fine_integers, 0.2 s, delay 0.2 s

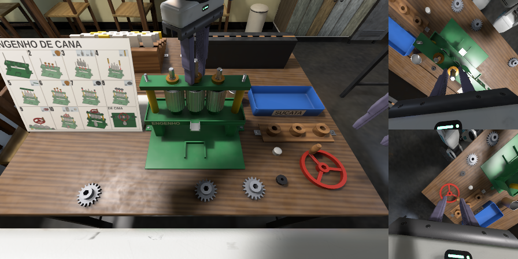R 332 -365 233, 0 0 -100, 77 64 0, 41. L 502 -2 241, 2 -1 -100, -77 64 -2, 33. Base. Head 0 55. Camera 140 0 510, 57 0 -82, 0 -100 0
33231,-36452,23348,13295,28452,50,4129,50206,-184,24093,-13343,28319,-214,3274,0,0,0,4,9604

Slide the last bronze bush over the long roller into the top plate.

33375,-36494,23284,13304,28471,37,4129,50223,-95,23556,-13324,28386,-85,23,2,-1,-2,8,9605
